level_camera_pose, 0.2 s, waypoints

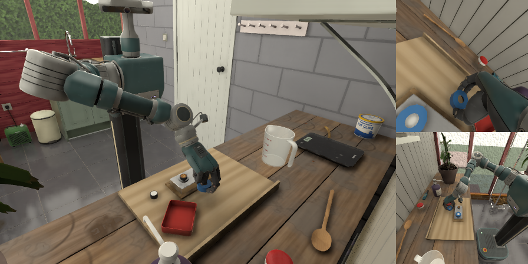R 35 441 521, -1 100 1, 75 2 -66, 37, tips 14 20 124, 24 72 125, 6 72 126, -11 43 56, -22 42 51. Base. Camera 507, 2 45 89, 100 -3 0
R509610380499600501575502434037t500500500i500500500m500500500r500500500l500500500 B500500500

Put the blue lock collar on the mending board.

R513613378500600501563501423022t504533489i497481495m500482493r501499500
